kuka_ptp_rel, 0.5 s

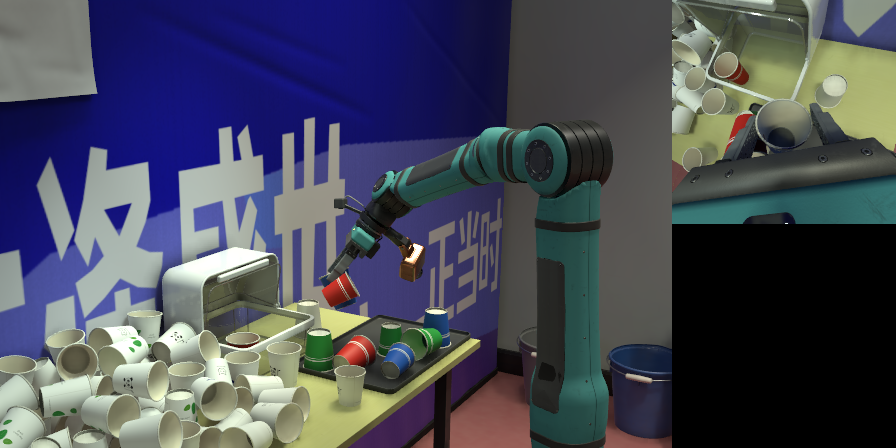R joints 37 -1 112 40 58 102, 630 -279 903, 54 28 -80, 40 -92 -5, 70. Camera -174 1451 1462, 41 -88 -23, -91 -42 0

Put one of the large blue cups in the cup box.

PTP_REL {A1 -2.77, A2 7.29, A3 -7.09, A4 -30.08, A5 6.39, A6 27.20}
GRIP(60.3)
